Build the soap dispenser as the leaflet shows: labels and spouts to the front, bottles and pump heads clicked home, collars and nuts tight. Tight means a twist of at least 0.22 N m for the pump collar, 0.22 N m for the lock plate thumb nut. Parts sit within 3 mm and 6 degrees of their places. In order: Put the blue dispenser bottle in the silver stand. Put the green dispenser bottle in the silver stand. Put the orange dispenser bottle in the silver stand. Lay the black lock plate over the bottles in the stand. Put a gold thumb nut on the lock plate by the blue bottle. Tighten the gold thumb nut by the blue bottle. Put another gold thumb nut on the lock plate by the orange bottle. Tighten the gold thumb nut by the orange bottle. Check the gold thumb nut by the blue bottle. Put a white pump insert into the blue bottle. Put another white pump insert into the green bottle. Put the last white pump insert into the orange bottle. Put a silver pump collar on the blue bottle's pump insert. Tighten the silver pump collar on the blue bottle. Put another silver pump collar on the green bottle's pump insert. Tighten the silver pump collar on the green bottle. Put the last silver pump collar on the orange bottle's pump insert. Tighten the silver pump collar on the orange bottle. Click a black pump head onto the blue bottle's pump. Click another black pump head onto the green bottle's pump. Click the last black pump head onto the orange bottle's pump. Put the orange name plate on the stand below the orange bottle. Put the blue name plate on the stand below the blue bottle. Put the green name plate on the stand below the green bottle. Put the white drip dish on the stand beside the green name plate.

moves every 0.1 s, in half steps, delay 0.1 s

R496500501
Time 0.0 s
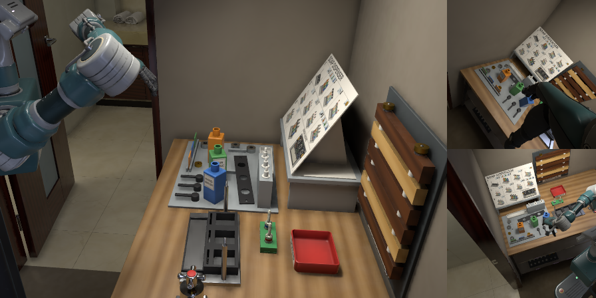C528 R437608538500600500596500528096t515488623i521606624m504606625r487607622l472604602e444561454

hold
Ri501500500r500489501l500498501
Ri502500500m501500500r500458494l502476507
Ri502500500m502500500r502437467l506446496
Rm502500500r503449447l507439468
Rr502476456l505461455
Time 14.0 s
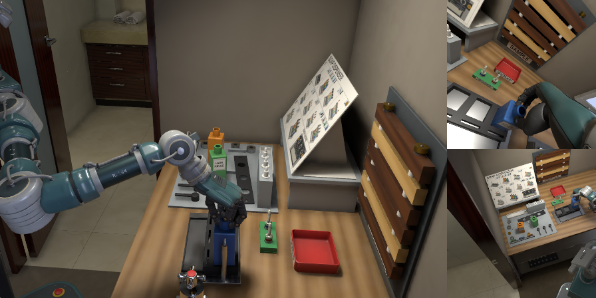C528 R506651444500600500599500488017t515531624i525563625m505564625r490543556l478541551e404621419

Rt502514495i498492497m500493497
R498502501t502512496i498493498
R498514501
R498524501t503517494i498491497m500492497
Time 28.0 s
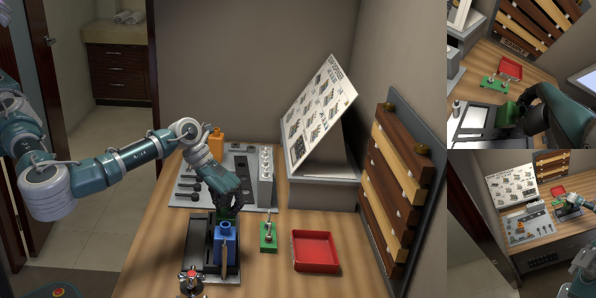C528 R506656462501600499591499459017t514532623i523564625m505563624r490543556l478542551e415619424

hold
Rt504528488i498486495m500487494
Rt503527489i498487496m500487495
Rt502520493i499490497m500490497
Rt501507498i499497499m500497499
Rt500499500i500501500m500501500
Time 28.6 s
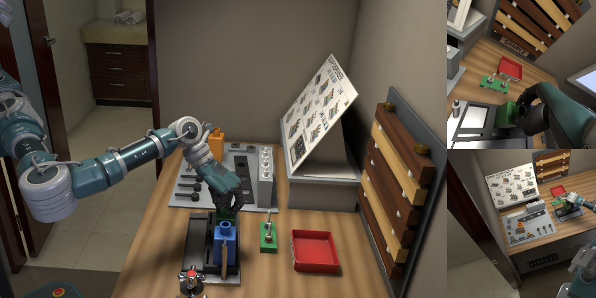C528 R506656462500600499591499459017t515532624i524564625m505563625r490543556l478542551e415618424

Rt500499500
Rt500499500i500502500m500502500
Rt500498500i500502500
Rt500493500i499506500m500506500r500499501l500499501
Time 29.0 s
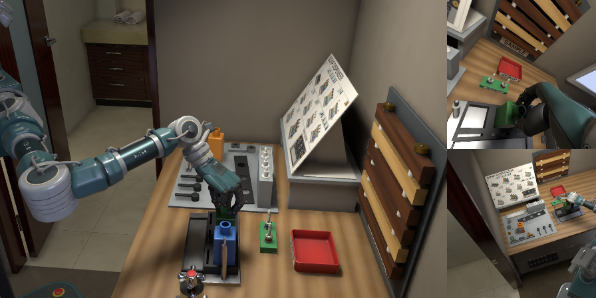C528 R506655462500600499591499459022t515529624i524567625m505566625r490543556l478542551e415618424

Rt500492500i500506500m501507500r500497503l500500503
Ri500504500m501505500r500498506l500499503
Ri500501500r500499504l501498506
Rr500500503
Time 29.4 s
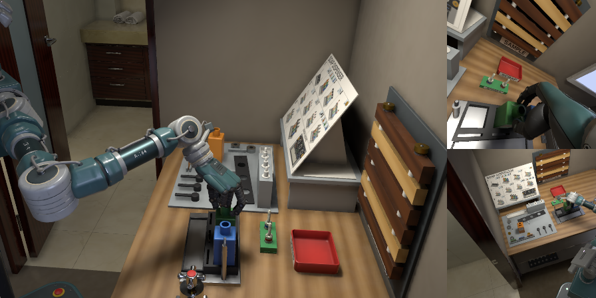C528 R506655462500600499591499459036t514522624i524573625m506572625r490540560l478541554e415618424

Rr500500502l500500503
R498496501t501498500i500502500m501502500r500500502l500500502
R498478501r500500502
R497458503r500500502
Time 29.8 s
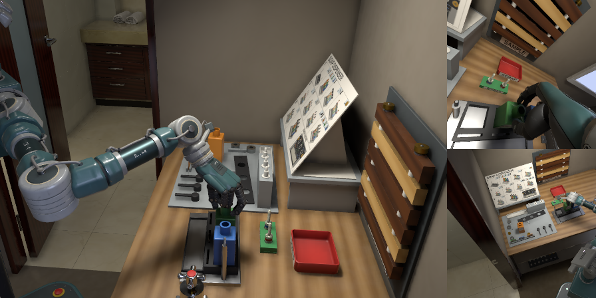C528 R506653462500600499591499459039t515520624i524574625m506574625r490540563l478539559e415618425

R496448517m500501500r500500502l501500501
R494450534r500500502
R491460567
R492474597t500500501
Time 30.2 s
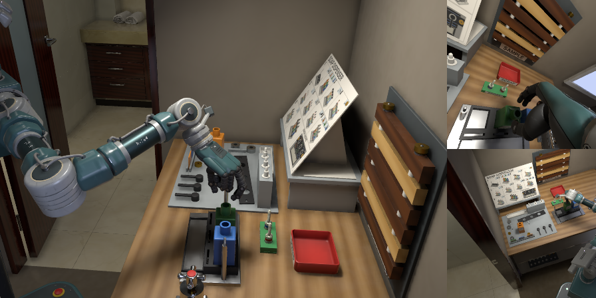C528 R506644467501600499591499459040t515520624i524575625m507574625r490540566l479539560e418617426

R491482617
R489484624
R489486624
R489490624
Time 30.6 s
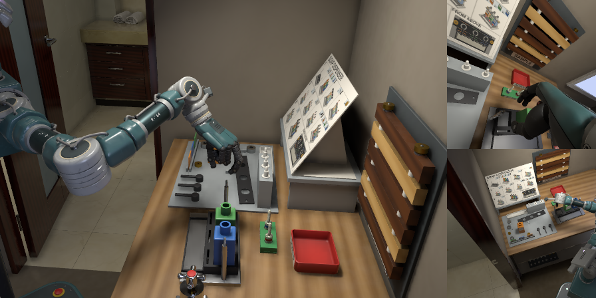C528 R504640496501600498591499459040t515520625i524575625m507575625r490540566l479539560e433609440

R489492624e552462575
R489496624501500502500
R489496624
R487502625
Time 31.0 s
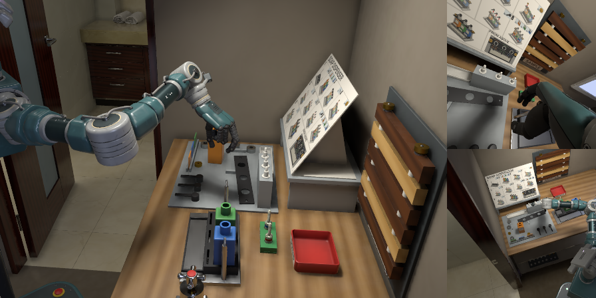C528 R503640520500600498591499459040t515520625i524575625m507575625r490540566l479539560e441602453

R487506625
R487510625e530480606
R488512622
R488514622
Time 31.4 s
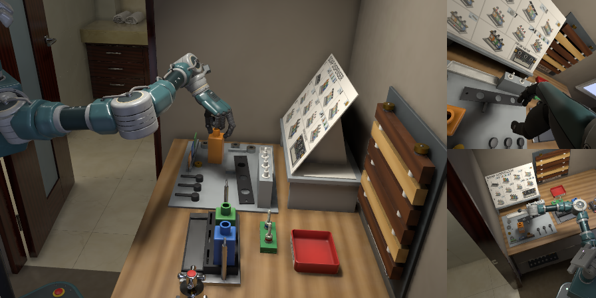C528 R501642550500600498591499459040t515520625i524575625m507575625r490540566l479539560e451597481

R490518619
R489520613
R490520587
R492520557e496506557
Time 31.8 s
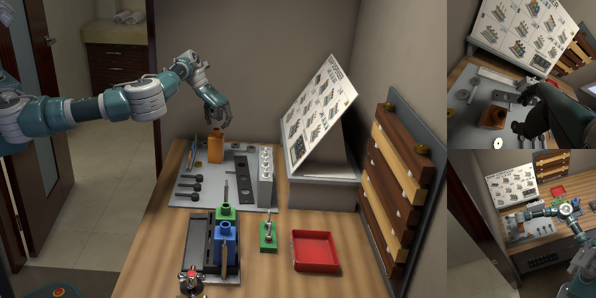C528 R499647574500600498591500459040t515520625i524575625m507575625r490540566l479539560e452598504

R497512525502502499500
hold
hold
R496498500
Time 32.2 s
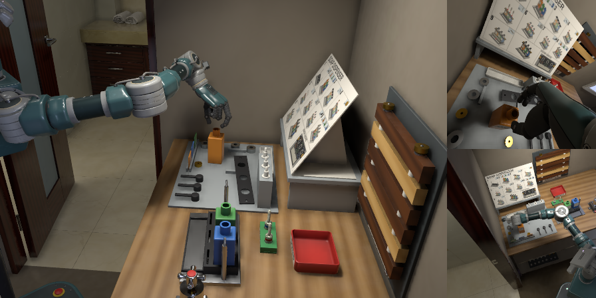C528 R499649577500600499591500458040t515520625i524575625m507575625r490540566l479539560e452598507

R496502501
R496516500500498500500
R497532499500496500500t500504500i500497500m500498500
R497538499t500509500i500492500m500492500
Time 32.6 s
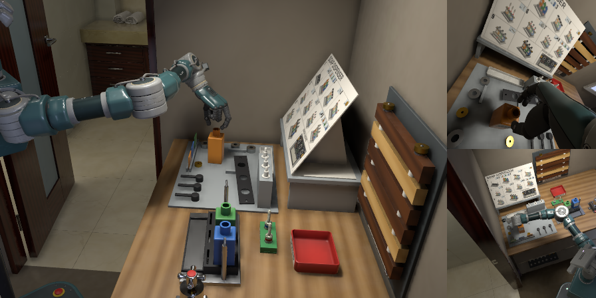C528 R499652577500600499591500459039t515520625i524574625m507574625r490540566l479539560e452600506

R497534499t500511500i500488500m500488500
R496518500t500506500i500495500m500490500
Rt500505500i500494500m500495500
Rt500506498i499497499m500499499
